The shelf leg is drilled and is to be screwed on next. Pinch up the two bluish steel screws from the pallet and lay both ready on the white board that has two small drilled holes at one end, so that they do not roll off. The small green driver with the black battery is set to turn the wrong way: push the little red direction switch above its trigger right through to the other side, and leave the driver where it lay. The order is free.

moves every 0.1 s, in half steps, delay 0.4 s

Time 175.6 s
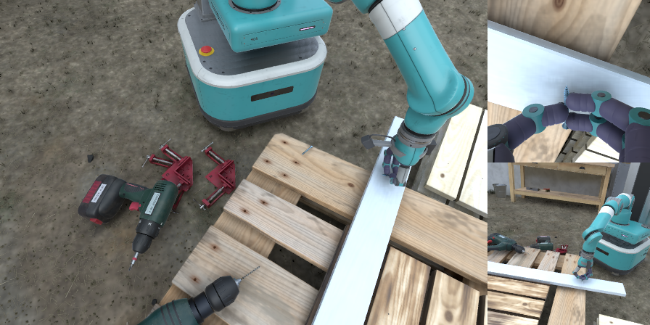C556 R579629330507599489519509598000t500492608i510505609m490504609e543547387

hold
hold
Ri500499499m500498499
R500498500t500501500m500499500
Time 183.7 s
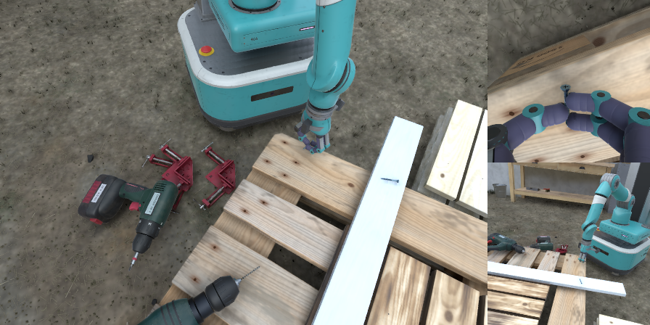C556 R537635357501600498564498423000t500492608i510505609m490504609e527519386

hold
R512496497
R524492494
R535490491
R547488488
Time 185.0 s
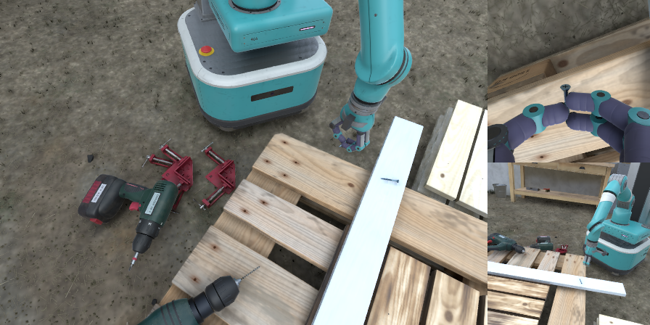C556 R559627352500600499564499423000t500492608i510505609m490504609e537519390

R567506482
R553510485
R533518489
R514526495
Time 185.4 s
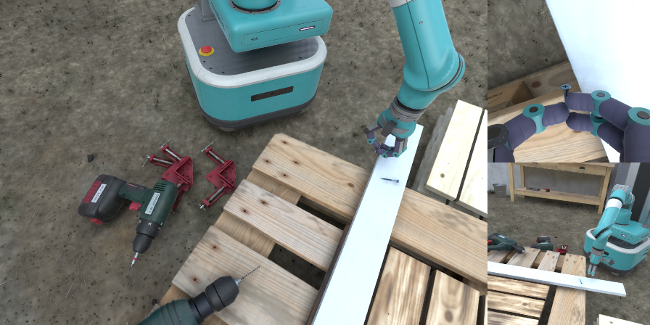C556 R579627347500600499564499423000t500492608i510505609m490504609e546531391

R504520498
R502512500
hold
hold
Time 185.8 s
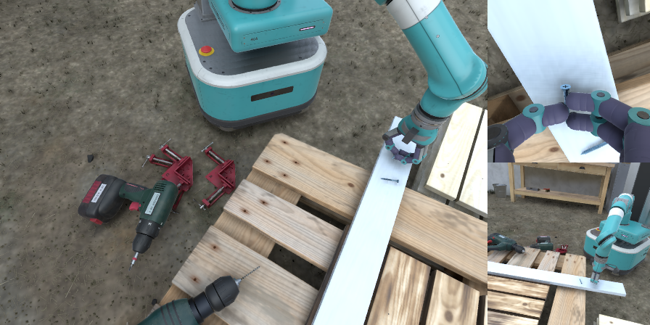C556 R588630344500600499564499423000t500492608i510505609m490504609e550546392

hold
Rt500502499i500499499m500499499
R500500498t500500501i500499500m500499500
Rt500498500i500502500m500502500
Rt500497500i500503500m500503500
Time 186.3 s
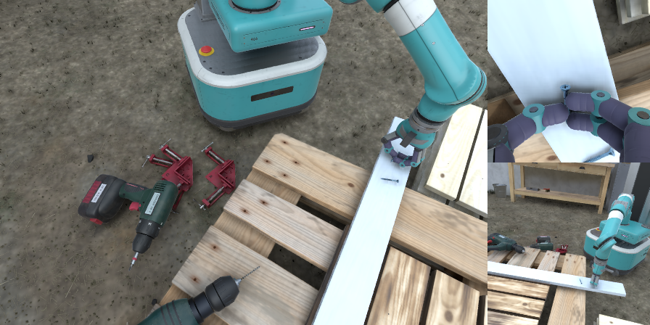C556 R588632344500600499564499423000t500492608i510505609m490505609e550550392

Rt500495500i500505500m500505500
Rt500493500i500509500m500509500
hold
hold
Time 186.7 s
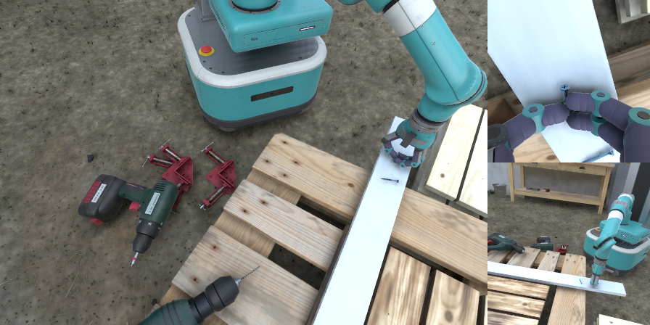C556 R588632344500600499564499423000t500492608i510505609m490505610e550550392

Rt500499500
hold
hold
hold
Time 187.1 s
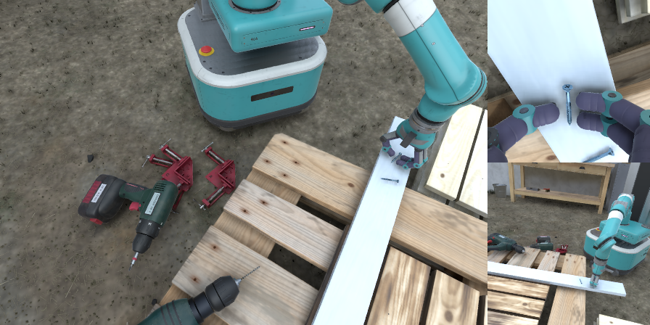C556 R588632344500600498564499423014t500485608i510513609m490513610e550550392

R500492500t500497500i500504500m500503499
R500482500t500489500i500512500m500512499
R500472502t500487501i500513500m500513500
R496464504m500510500
R493452509
R489448515
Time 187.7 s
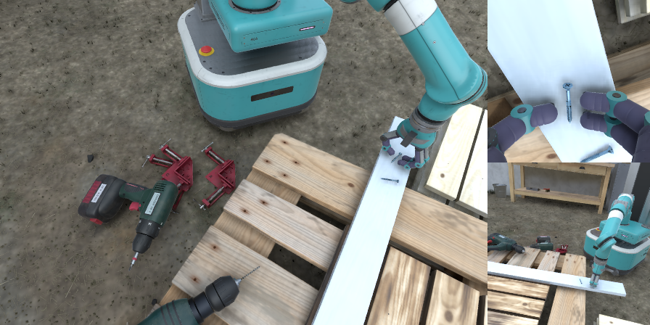C556 R588631344500600498564499423019t500483608i510516609m490516609e550549392

R488452517
R488460517t500500499
R489470513
R493480511
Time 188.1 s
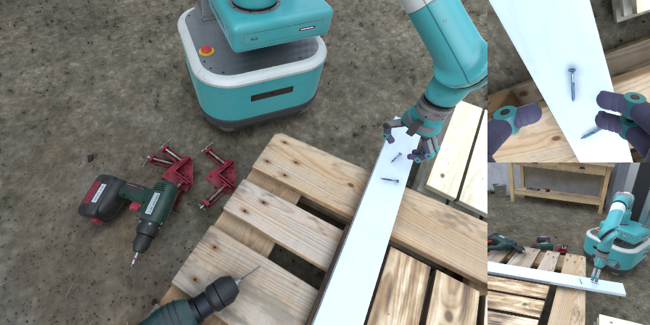C556 R587622345501600498564498423042t500471609i510528609m490527609e550539393

R497490506
hold
hold
hold
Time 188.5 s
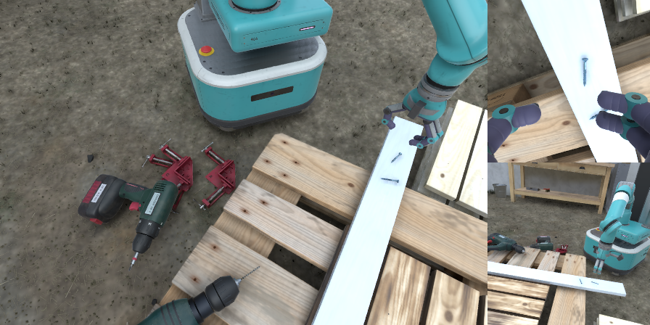C556 R585615348501600498564498423042t500471608i510528609m490528609e548527395

hold
hold
hold
hold
